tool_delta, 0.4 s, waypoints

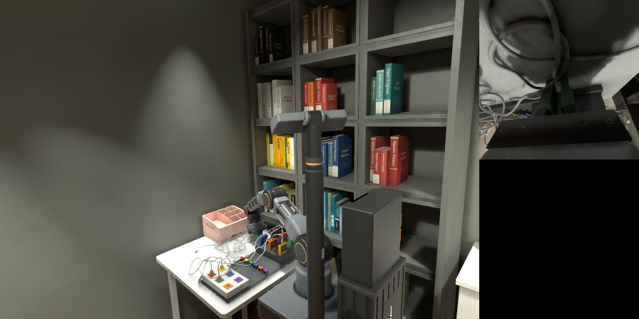R 71 742 1442, 23 88 -42, 88 0 48, 10. Base. Camera 762, -1 18 98, 100 6 0

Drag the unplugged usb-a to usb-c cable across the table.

R500500500500500500511 B500500500
